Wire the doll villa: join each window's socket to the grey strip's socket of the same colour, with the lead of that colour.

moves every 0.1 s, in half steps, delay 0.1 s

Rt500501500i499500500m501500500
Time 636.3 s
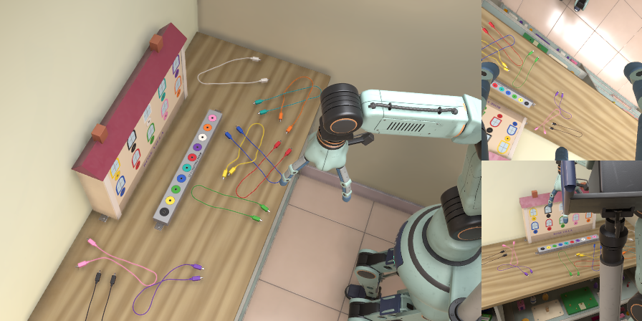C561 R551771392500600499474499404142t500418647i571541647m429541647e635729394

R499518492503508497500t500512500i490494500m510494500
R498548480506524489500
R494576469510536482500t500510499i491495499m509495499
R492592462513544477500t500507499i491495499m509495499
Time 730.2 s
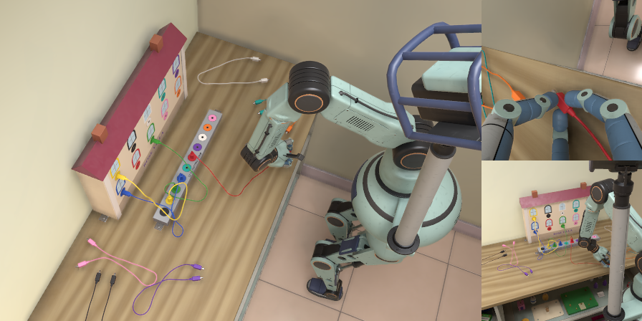C561 R552900482547573549449568448008t500489645i512505646m488505646e550772452

R500490500t500517489i475488481m526488481
R500484500t500512492
R500478500i475490482
R500474500t500513492i473489481m526489481
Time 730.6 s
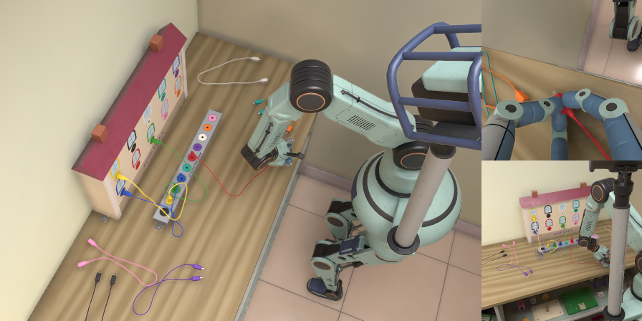C561 R553897482547573549449568448003t500494642i511502645m489503645e551769452

R500482500i472489480m528489480
Ri472489479m528489479
hold
Rm528489480
R498496499501498498500t500515490i470488477m530488477
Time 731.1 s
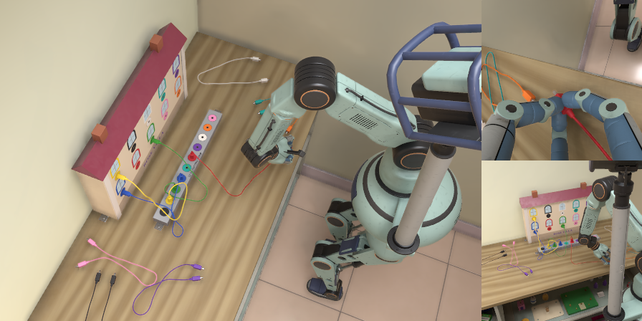C561 R552895482547573549449568448003t500494642i511502644m489503644e553767452

R489472491503486497500t500516488i468487474m532487474
R475448480503474497500t500517489
R455434466504462495500t500516489
R436430455505454494500i467488473
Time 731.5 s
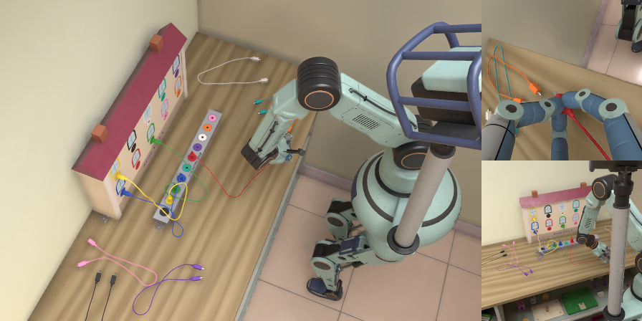C561 R549887479542572556457570442002t500495642i511502644m489503644e557761446

R424430448506450492500
R418438446506450492500m533488473
R412444446505450494500
R409450447505450494500
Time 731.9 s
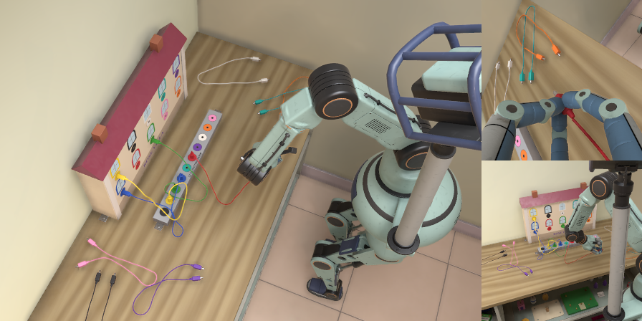C561 R534874470525568569481573435002t500495642i511503644m489503644e561757438

R407456450506450492500
R403462452506450492500
R399468456505450494500t500515490
R394474460505448494500i466488473
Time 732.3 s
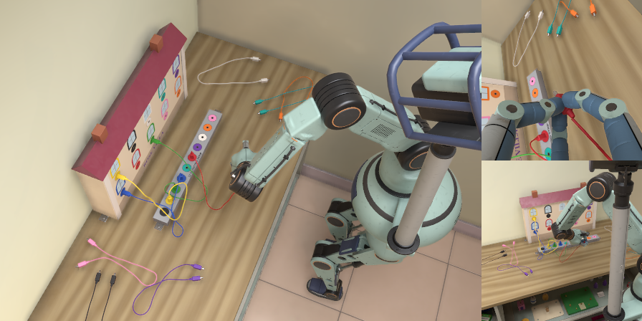C561 R510863458498564577513576437002t500495642i511503644m489503644e563756429

R393486467505448494500
R389494471505448494500i466488472
R388504479505448494500
R388516486504448495500m534488472
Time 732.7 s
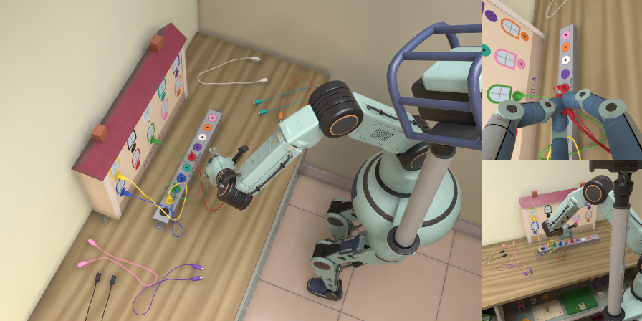C561 R486860450472562574539577450002t500495642i511503644m489503644e559761427

R389526494502448494500
R391536501504448493500t500514491
R394546509505448494500
R403554514504450495500
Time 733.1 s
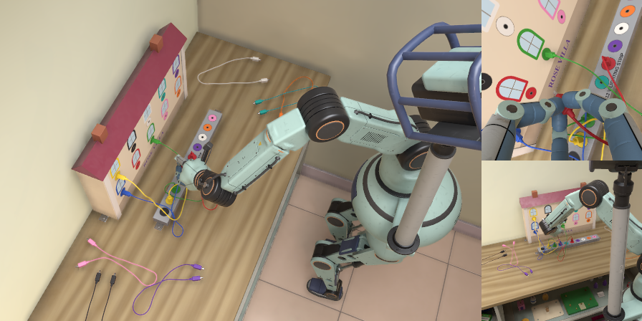C561 R461865448450562561559576472002t500495642i511503644m489503644e552769430

R418556518502456494500i465488471
R435550519501464496500
R452542518501474498500
R469532513500482500500t500513491m535488471
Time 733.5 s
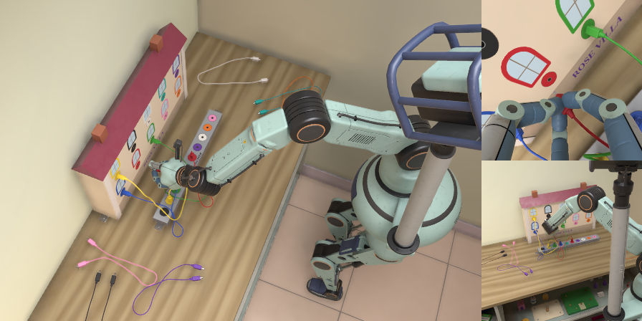C561 R444876451437562546567574493002t500495642i511503644m489503644e545779435

R485520509
hold
Rt500513492
hold
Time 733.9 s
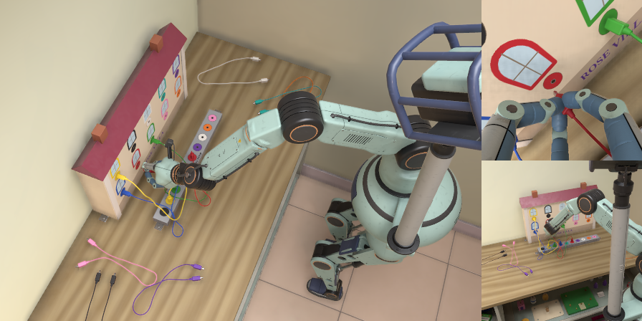C561 R441879452434562542567574497002t500495642i511503644m489503644e544781436

R499500502i464489470
R496504507500502503500
R493506515502502504500t500512492
R490506512m535488470
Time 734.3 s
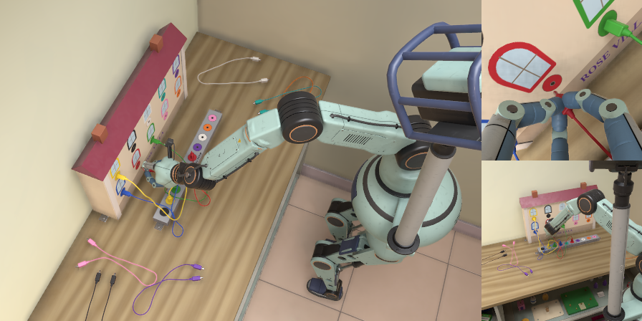C561 R440880454434561543566575496002t500495642i511503644m489503644e544782437

R491502505
R493500502
R493498502
R493500502m536489470
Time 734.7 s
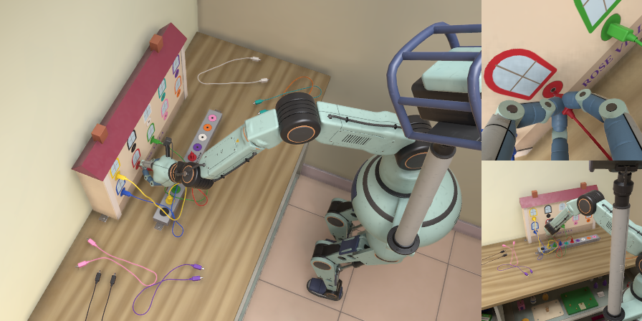C561 R438880455433561543566575496002t500495642i511503644m489503644e543784437

R495500503
R495502503t500511493
R492502504m535489471
R491502505i464489471
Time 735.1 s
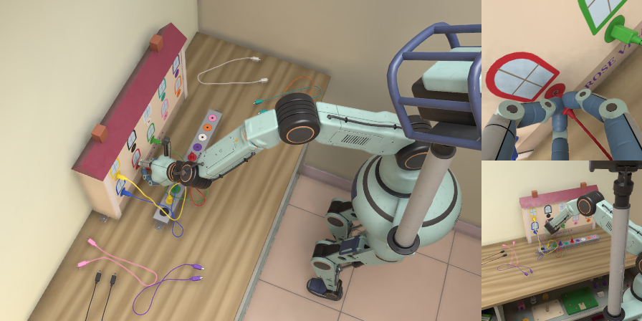C561 R437880455433561543566575496002t500495642i511503644m489503644e543785438

R488500505i465490471
R485502506
R484502507t500510494m535489472
R481502508
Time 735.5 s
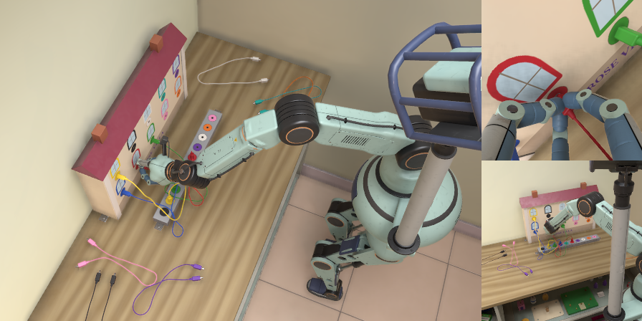C561 R435880456434561543566575496002t500495642i511504644m489504644e542786438

R480504509
Rt500516488i469484474m530484474
hold
hold
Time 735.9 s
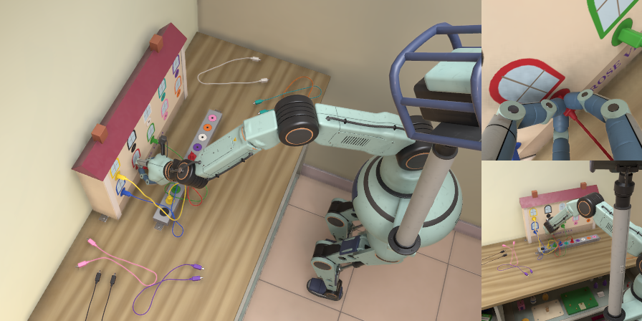C561 R435880456434561543566575496002t500497641i511505644m490505644e542787438

R493502505t500508495i483491489m517491489
R500502500t500500501i499500500m500500501
R500502500t500497500i502501500m499501500
R502502501t500496500i503502500m497502500
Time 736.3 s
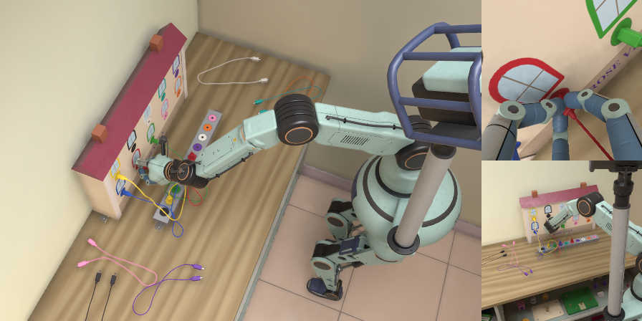C561 R435880456433561543566575496004t500496642i512505645m488505645e542786438

R502502501t500491501i504504500m496503500
R500500500t500487503i506505501m495505501
R504498498t500490504i503503502
R509494495t500494503m498502501
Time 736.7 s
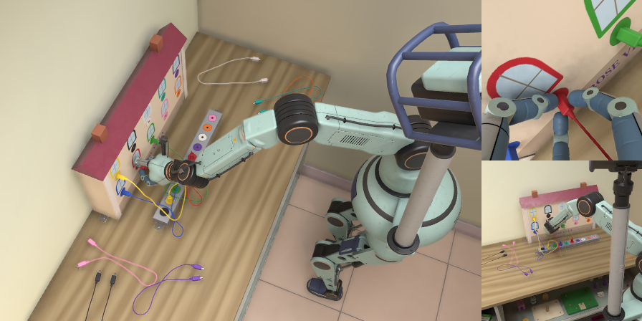C561 R435880456433561543566575496019t500485643i517509645m484509645e542786438

R523486491t500495503i500501501m499501501
R538480485500504500500
R551474482494514501500
R555470483487526500500
